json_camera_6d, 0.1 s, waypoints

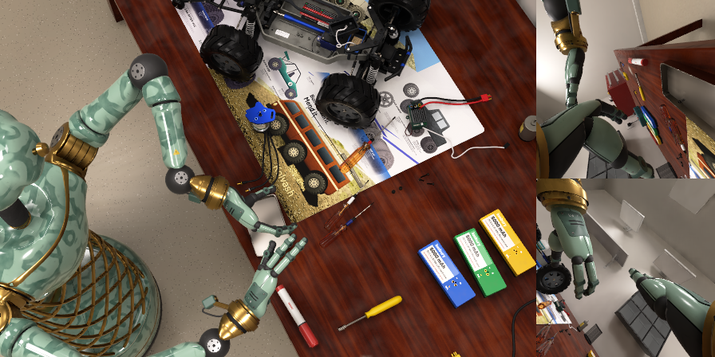R 46 159 1595, 72 -34 61, 24 -70 -68, 24, tips 46 87 63, 23 120 81, 3 127 89. L 23 58 1665, 86 -17 47, -39 -82 42, 76, tips 13 5 105, 18 -83 106, 4 -85 106. Camera 2443, -2 -36 -93
{"right": {"position": [0.046, 0.159, 1.595], "rotation": [-0.654, -0.631, 0.418, 0.238, -0.696, -0.677], "gripper": 0.024, "thumb": [0.046, 0.087, 0.063], "index": [0.023, 0.120, 0.081], "middle": [0.003, 0.127, 0.089]}, "left": {"position": [0.023, 0.058, 1.665], "rotation": [-0.313, 0.552, 0.773, -0.392, -0.816, 0.424], "gripper": 0.076, "thumb": [0.013, 0.005, 0.105], "index": [0.018, -0.083, 0.106], "middle": [0.004, -0.085, 0.106]}}

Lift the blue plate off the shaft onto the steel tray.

{"right": {"position": [0.045, 0.160, 1.595], "rotation": [-0.653, -0.635, 0.414, 0.241, -0.692, -0.681], "gripper": 0.024, "thumb": [0.046, 0.087, 0.063], "index": [0.022, 0.120, 0.081], "middle": [0.003, 0.130, 0.084]}, "left": {"position": [0.018, 0.040, 1.661], "rotation": [-0.340, 0.596, 0.727, -0.436, -0.785, 0.440], "gripper": 0.072, "thumb": [0.013, -0.001, 0.105], "index": [0.018, -0.083, 0.106], "middle": [0.004, -0.084, 0.106]}}
